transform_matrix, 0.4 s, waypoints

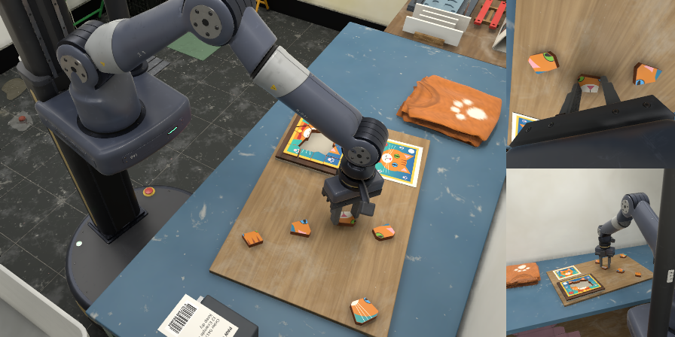R 635 176 35, 1 0 -100, -47 -88 0, 39. Base. Camera 844 -360 798, -44 49 -75, 75 67 0
matrix: 0.885 -0.466 0.005 0.635 -0.466 -0.885 0.000 0.176 0.005 -0.003 -1.000 0.035; gripper: 0.039
base: 0.000 0.000 0.000

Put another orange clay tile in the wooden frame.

matrix: 0.944 -0.331 0.006 0.611 -0.331 -0.944 0.001 0.196 0.005 -0.002 -1.000 0.065; gripper: 0.036
